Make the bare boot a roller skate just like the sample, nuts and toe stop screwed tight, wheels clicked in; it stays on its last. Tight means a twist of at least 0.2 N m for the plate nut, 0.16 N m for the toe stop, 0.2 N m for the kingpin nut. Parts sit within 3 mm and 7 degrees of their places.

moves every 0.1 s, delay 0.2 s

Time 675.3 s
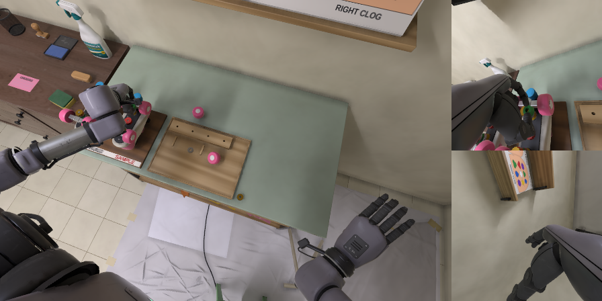C569 R591642260583544535519420557096t515488623i526605624m505606625r484606622l460602603e511646154 L414669361500600500533500406005t516467608i522440609m505455562r488458556l472460551e367609275 E533569

L460502515500472501500
L460503514500472501500
L460503514500472501500
L461503514500473500500
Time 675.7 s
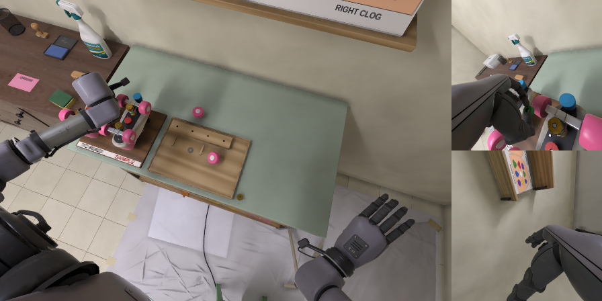C569 R591642260583544535519420557096t515488623i526605624m505606625r484606622l460602603e511646155 L396670368500600501570500429005t516467609i522440609m505455562r488458556l472460551e370610279 E533569

L462503514500473500500
L468503512500476500500
L474503510500480501500
L481503507500486501500
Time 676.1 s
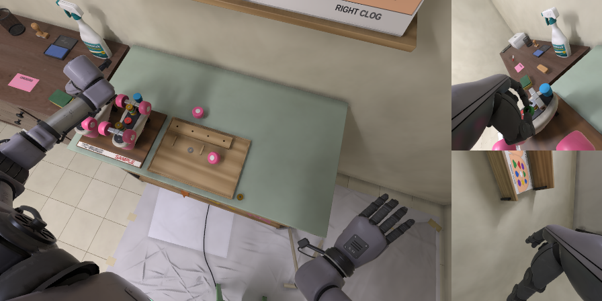C569 R591642260583544535519420557096t515488623i526605624m505606625r484606622l460602603e511646155 L380671374501600501592500461005t516467609i522440609m505455562r488458556l472460551e378616285 E533569

L489502504499491500500
L495501501
hold
L500501500500500501500
